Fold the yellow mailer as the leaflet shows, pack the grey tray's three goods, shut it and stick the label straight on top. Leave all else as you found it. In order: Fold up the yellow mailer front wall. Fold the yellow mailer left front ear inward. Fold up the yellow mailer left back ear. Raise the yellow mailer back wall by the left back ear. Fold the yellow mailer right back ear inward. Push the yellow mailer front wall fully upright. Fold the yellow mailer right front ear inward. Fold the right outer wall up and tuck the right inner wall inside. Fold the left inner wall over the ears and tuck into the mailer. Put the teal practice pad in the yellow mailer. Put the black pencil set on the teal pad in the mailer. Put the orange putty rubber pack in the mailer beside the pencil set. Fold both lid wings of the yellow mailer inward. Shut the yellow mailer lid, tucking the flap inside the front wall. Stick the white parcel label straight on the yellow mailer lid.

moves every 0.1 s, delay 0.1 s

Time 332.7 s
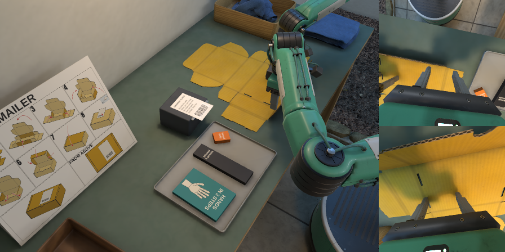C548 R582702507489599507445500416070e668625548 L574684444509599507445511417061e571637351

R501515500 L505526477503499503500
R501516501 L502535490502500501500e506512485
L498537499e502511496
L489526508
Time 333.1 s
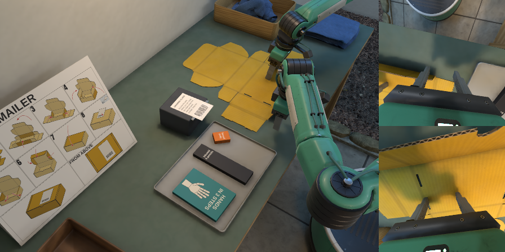C548 R582702507488599508445500416070e668626548 L576696435504599512445513417060e576641337

L481513514
L477505517
L476500519499500500500
L479499522498500498500
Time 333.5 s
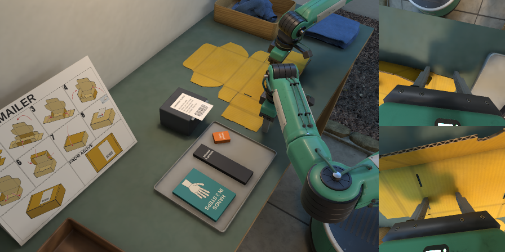C548 R582702507489599508445500416070e667626547 L567701441505599511445512417060e573644344

L483499525498500497500
L489500527497501495500e491497535
L495500528496501494500e492499537
L503499529495501493500e494502537
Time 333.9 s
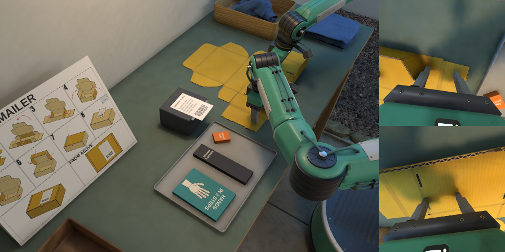C548 R582702507489599508445500416070e668627547 L561701453512599507445513417060e570644358

L511499528495501493500e495500538
Re499506499 L518500524496501494500e498501532
L523500519497500496500
L524499513
